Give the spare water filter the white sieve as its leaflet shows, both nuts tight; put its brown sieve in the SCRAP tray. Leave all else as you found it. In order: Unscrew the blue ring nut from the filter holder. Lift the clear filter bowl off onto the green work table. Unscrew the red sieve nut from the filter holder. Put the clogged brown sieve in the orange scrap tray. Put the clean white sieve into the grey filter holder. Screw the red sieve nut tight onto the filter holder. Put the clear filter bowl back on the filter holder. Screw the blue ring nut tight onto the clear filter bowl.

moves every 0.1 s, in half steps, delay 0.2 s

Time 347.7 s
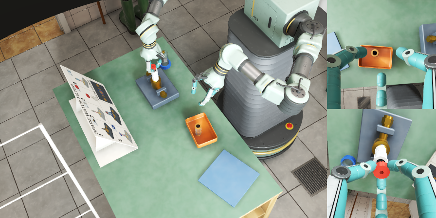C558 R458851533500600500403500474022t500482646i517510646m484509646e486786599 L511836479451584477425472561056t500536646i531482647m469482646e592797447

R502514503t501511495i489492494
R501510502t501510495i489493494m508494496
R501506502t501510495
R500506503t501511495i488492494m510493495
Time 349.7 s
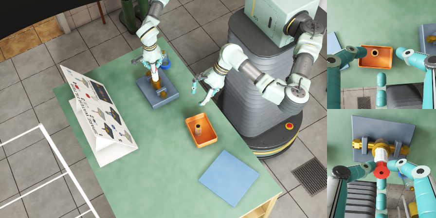C558 R459854533500600500503500600021t500482646i517509646m484509646e485790599 L511836479451584477425472561056t500536646i531482647m469482646e592797447

R500500503500616500500
R500498503500616500500
R500498503500616500500
R500498503500616500500t501513494i485491492m513489493
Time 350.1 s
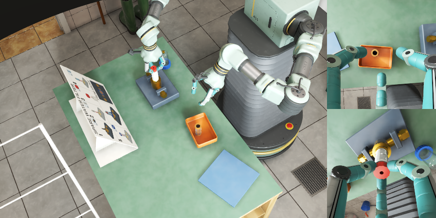C558 R459854533500600500564500577021t500482646i517509646m484509646e485791599 L511836479451584477425472561056t500536646i531482647m469482646e592797447

R501498504500616500500
R501498504500616500500
R501498504498616501500
R501498504498614501500
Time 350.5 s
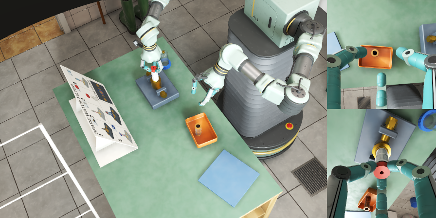C558 R459854533500600500599500512021t500482646i517510646m484509646e485793600 L511836479451584477425472561056t500536646i531482647m469482646e592797447

R501498504498614501500
R501498504500616500500
R501498502499616498500
R501498502499616498500
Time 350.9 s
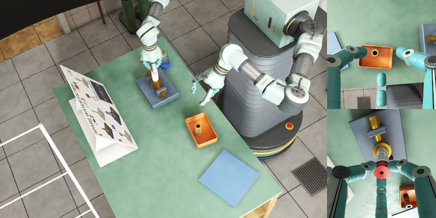C558 R459854533499600500590501456021t500482646i517510646m484509646e484794600 L511836479451584477425472561056t500536646i531482647m469482646e592797447

R502498503500614500500
R502498503500614500500t501509496i490493495m508493495
R502498503500614500500t501510496
R502498503500616500500t501510496
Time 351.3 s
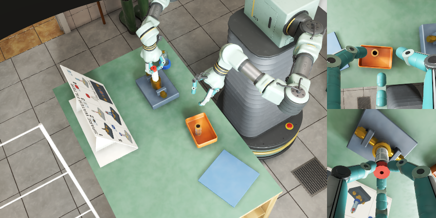C558 R459854533500600500543500410021t500482646i517510646m484509646e484796600 L511836479451584477425472561056t500536646i531482647m469482646e592797447

R501498504500616500500t501510496
R502498503500616500500t501510496
R502500503498614501500t501511495i489492494m509492495
R501500502498614501500t501510496i490493495m508493496
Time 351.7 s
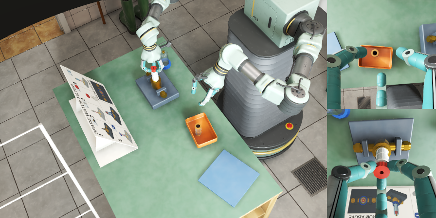C558 R459854534500600500478500402022t500482646i517510646m484509646e484798600 L511836479451584477425472561056t500536646i531482647m469482646e592797447

R508504501500608497500t501510496
R502502503499582498500t501511495i489492494m509492495
R502502503499548498500i488492494m511491494
Rt501513494i487490493m513490493
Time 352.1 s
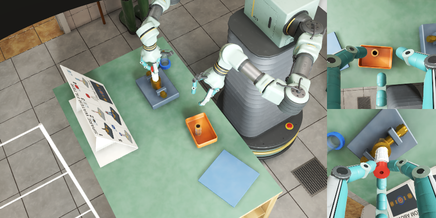C558 R459854534500600500425500434022t500482647i517510646m483509646e484806599 L511836479451584477425472561056t500536646i531482647m469482646e592797447

Rt501513494i486490492m514490492
Rt501513493m513490492
hold
R501500502t500507497i492494496m507494496
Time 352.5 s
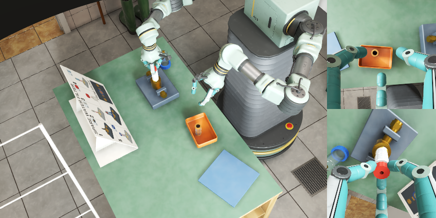C558 R459854534500600500416500446021t500482646i517510646m484509646e484810598 L511836479451584477425472561056t500536646i531482647m469482646e592797447

Rt500501500i499499500m501499500
Rt500499500i501501500m499501500
Rt500498500i502502500m498501500
Rt500497500i503502500m497502500
Rt500496500i503502500m496502500
Ri502501500
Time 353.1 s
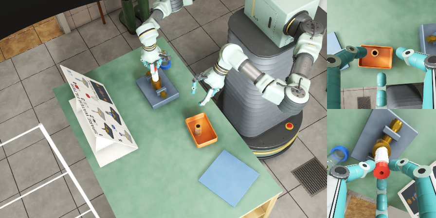C558 R458854534500600500416500446027t500479647i519511646m482511646e484810598 L511836479451584477425472561056t500536646i531482647m469482646e592797447

Rt500497500
hold
Ri501500500m499500500
R502498503498478501500
R502498503500434500500
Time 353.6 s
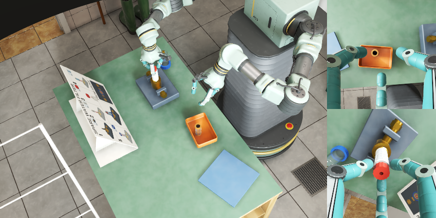C558 R459854534500600500416500445033t500475647i521512646m479512646e484810598 L511836479451584477425472561056t500536646i531482647m469482646e592797447

R502498503501392502500
R502496503501366502500e500484497
R501496502500356500500
R500496503500354500500
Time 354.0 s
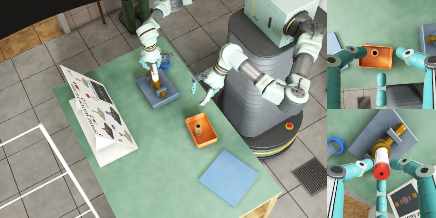C558 R459854534500600500443500418034t500475647i522512646m478512646e484808599 L511836479451584477425472561056t500536646i531482647m469482646e592797447

R500498503500352500500
R501498504500354500500
R502498503500352500500
R502496503500354500500
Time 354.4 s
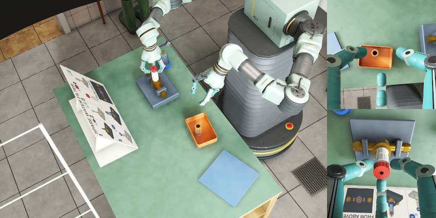C558 R458854534500600500524500403034t500475647i522512646m478512646e483804599 L511836479451584477425472561056t500536646i531482647m469482646e592797447

R504498502500352500500
R501496502500354500500
R501498502500352500500
R501496502500354500500
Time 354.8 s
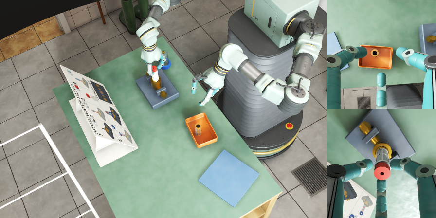C558 R459854534500600500593500463034t500475647i522512646m478512646e484800600 L511836479451584477425472561056t500536646i531482647m469482646e592797447

R502498503500352500500
R502496503500352500500
R502496503500352500500e504492492
R502498503500354500500
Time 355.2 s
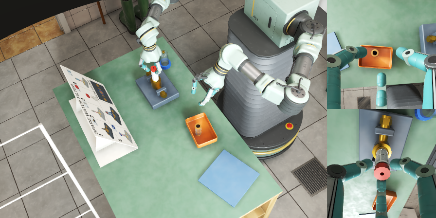C558 R458854533500600500594500535034t500475647i522512646m478512646e484797600 L511836479451584477425472561056t500536646i531482647m469482646e592797447

R502498503500354500500
R502498503500354500500
R502496503498352501500
R502498503498352501500
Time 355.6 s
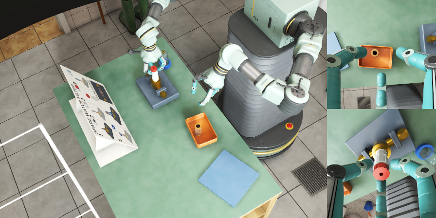C558 R458854534500600500526500597034t500475647i522512646m478512646e484795600 L511836479451584477425472561056t500536646i531482647m469482646e592797447

R502496503500352500500
R501498502500354500500
R501498502501354502500
R501496502500352500500
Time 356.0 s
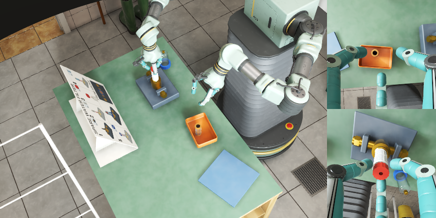C558 R459854534500600500453500588034t500475647i522512646m478512646e485792600 L511836479451584477425472561056t500536646i531482647m469482646e592797447

R502496503500352500500
R502496503500352500500
R502498503500374500500
R502498503500418500500
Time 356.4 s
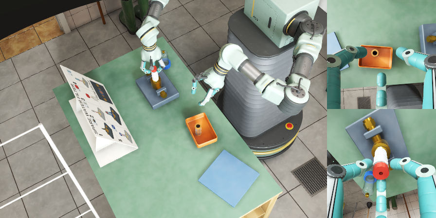C558 R458854533500600500401500513034t500475647i522512646m478512646e485790599 L511836479451584477425472561056t500536646i531482647m469482646e592797447

hold
hold
hold
hold
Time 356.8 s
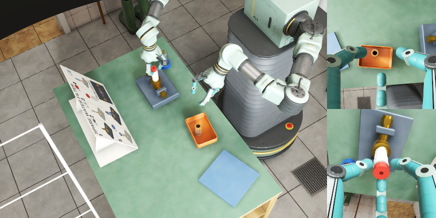C558 R459854534500600500403500477034t500475647i522512646m478512646e486789599 L511836479451584477425472561056t500536646i531482647m469482646e592797447

R501494502t500503500i498499500m502499500
R501490502t500505500i492495500m508496500
Rt500505500
R502492503500508500500t500505500i496498500m504498500
R502496503500544500500t500502500m501500500
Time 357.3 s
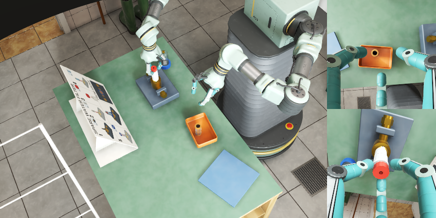C558 R458853533500600500403500477025t500478647i517509647m483510647e486789599 L511836479451584477425472561056t500536646i531482647m469482646e592797447

R502496503500586500500t500507497i493496496m508495496e498516494
R502498503498618501500t500512494i485492492m515491492
R501498502498632501500t500514493i483491491m516490491
R501496502498636501500t500511495i486493493m513491493
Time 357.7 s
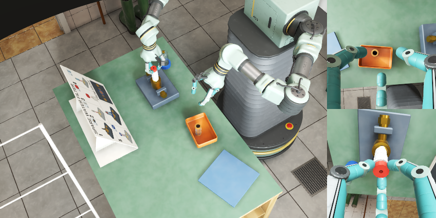C558 R459853534500600500401500515022t500480647i517509646m484510646e485790599 L511836479451584477425472561056t500536646i531482647m469482646e592797447

R501496502500638500500t500512494i484492492m515490491
R501496502500638500500t500514494i483491491m517490490
R501496502500638500500t500515493i482491490m518489489
R501496502498638501500
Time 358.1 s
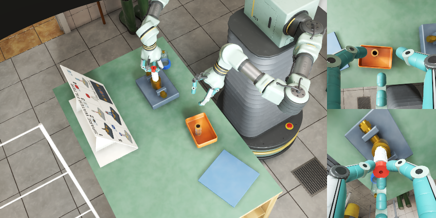C558 R459853534500600500433500574021t500480646i516509646m484509646e485792599 L511836479451584477425472561056t500536646i531482647m469482646e592797447

R501496502498638501500
R501496502498638501500
R501496502498638501500
R501496502498638501500e498524494
